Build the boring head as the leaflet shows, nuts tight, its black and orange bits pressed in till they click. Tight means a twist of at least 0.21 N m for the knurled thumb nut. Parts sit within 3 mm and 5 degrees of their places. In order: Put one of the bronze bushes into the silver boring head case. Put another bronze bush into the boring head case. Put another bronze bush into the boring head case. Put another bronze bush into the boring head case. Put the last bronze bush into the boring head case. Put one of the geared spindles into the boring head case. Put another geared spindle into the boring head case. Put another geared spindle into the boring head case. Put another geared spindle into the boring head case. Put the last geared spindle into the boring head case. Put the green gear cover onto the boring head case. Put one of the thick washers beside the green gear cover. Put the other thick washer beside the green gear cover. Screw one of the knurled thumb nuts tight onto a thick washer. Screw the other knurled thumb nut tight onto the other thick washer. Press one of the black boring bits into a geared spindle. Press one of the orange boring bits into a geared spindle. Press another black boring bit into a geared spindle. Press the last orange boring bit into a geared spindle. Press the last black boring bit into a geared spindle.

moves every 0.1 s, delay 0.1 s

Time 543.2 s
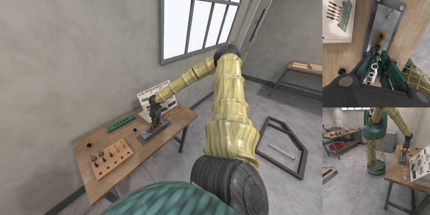C540 R488671407500600500568500427017e578535388

hold
hold
R500501499500500500511
hold
hold
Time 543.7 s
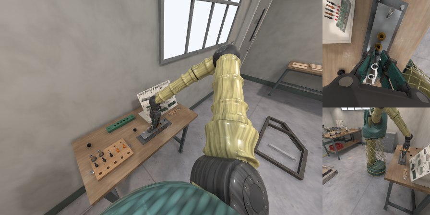C540 R488672407500600500568500427023e578536388

hold
R499494500e505501499
R499484500
R499473499
R497462497e513486490
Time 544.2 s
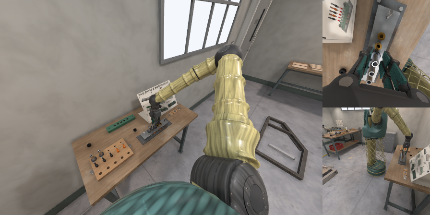C540 R488668407500600500568500427028e580536387

R487459491e505484492
R475463484e489481496
R464475477e471478501
R457488473e458482506
R454497471e450486508
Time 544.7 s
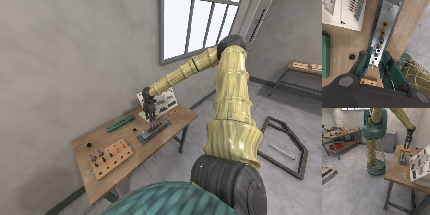C540 R477651400500600501568501427028e577526385

R453502470e447490507
R453503469e448493506
R452502469e447494504
R452502470e446494502
R452502470e446496499
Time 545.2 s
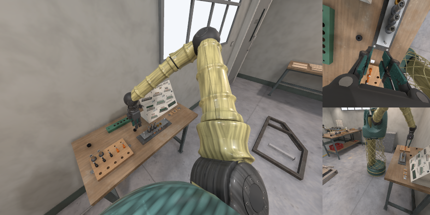C540 R452652383500600501568500427028e549520388

R452502470e447497497
R453502470e449499496
R453502470e449500494
R453502470e449502492
R453502470e450503490
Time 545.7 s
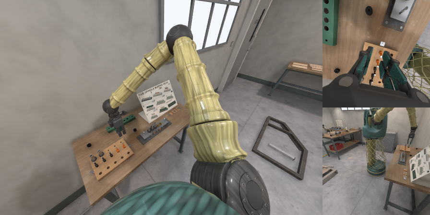C540 R426653367500600500568500427028e520518385

R453502470e452504489
R454504470e452507488
R454506472e453509487
R460513475e457513488
R469522481
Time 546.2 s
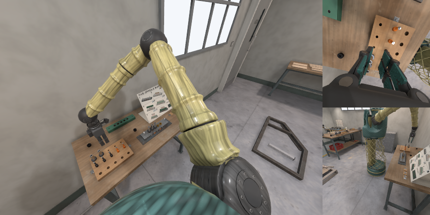C540 R402655351500600500568500427028e493521379

R481531488
R490537494500500500500e476524498
R496536498e483523501
R499530499e489517501
R501520501e494511501
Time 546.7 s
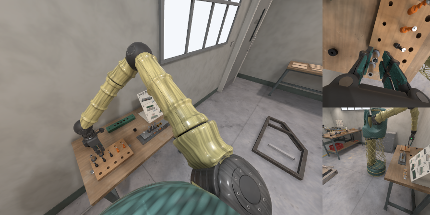C540 R394673346501600500569499427028e477532376

R501511500
R501504500
R500502500
R500501500
hold
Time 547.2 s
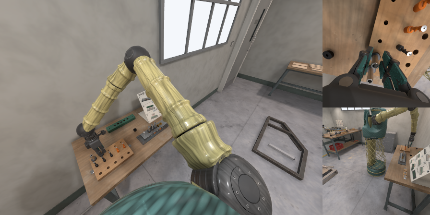C540 R394677346500600500568500427028e475535376

hold
R500500500500500500472
hold
hold
hold
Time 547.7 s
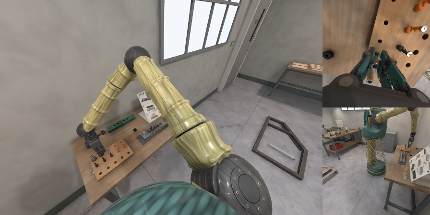C540 R394677346500600500568500427017e475535376

R500498500
R500490499
R500479499
R500465500e515479500
R502456501e521476501
R512461507e526478504
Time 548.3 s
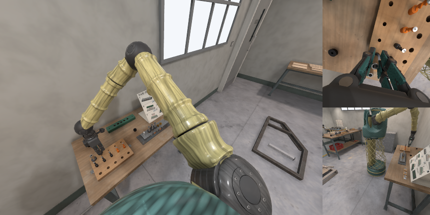C540 R394669346500600500569500427017e478530375

R523472514e533482508
R534484523e540488513
R542493528e544492515
R545496529e547494515
R546496528500500500500e548495513
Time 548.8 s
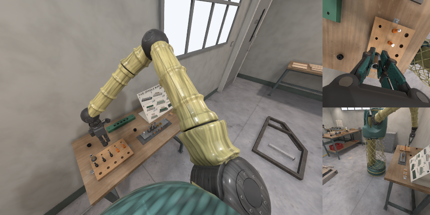C540 R408656355500600500569500427017e497521380

R545495529e549495511
R545496529e549497509
R545496529e550498507
R545495529e551500506
R546495529e552501504
